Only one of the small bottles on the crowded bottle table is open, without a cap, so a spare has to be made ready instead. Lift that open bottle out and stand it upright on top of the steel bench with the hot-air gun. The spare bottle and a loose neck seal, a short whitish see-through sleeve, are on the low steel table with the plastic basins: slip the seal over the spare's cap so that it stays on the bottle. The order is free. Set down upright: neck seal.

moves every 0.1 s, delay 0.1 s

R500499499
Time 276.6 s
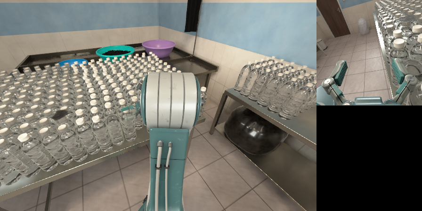C538 R464587347410507457459518589070 E442538

R499497499499500498500
R497494498498499494500
R495491496498499490500
R493489494496498486497
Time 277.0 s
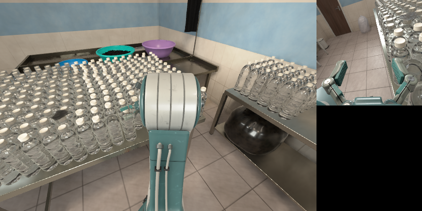C538 R463585347411511456459522589070 E442538

R492488494496498483500
R492487495496499482500
R493487495496500482500
R494488495497501482497
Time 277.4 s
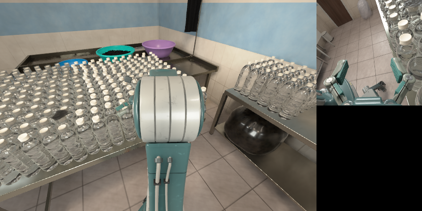C538 R460581345417530453465537586067 E442538

R495489496498502482500
R495490498499502482500
R495491499499503482500
R496492499500505482497
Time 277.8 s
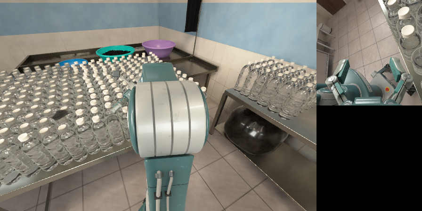C538 R457577344427550454478548585064 E442538

R497492500502506482500
R497494502503506483500
R497495503503507484500
R498496504504508484497
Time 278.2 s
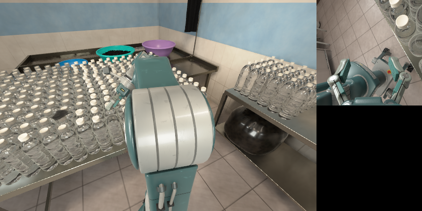C538 R455574344439569461499549587061 E442538

R498497505505509485500
R497499507506510486500
R497501508508510487500
R497501509509511488496
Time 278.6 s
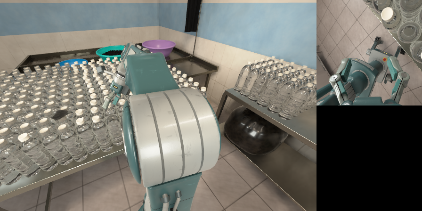C538 R454574347452584474522540589058 E442538

R497502509510512490500
R496504510510512491500
R495505511511512493500
R494506511512513494497
